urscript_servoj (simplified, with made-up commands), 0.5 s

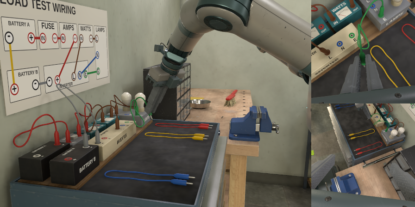R joints 117 66 -46 108 -49 105 -171, 391 -316 428, 33 56 -76, 86 -51 0, 128. L joints 123 34 -118 112 -93 52 52, 659 98 113, 45 -23 -86, -47 -88 -1, 11. Torso joints 678. Base. Camera 362 1097 344, 26 -94 -20, -96 -27 -1
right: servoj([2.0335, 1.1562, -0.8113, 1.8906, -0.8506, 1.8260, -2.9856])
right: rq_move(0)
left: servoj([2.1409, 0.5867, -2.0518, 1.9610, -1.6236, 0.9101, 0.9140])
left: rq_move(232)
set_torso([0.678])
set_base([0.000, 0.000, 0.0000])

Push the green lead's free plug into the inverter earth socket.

left: servoj([1.9116, 0.6879, -1.9755, 2.0203, -2.4583, 0.7568, 1.3697])
left: rq_move(254)
set_base([0.000, 0.000, 0.0002])
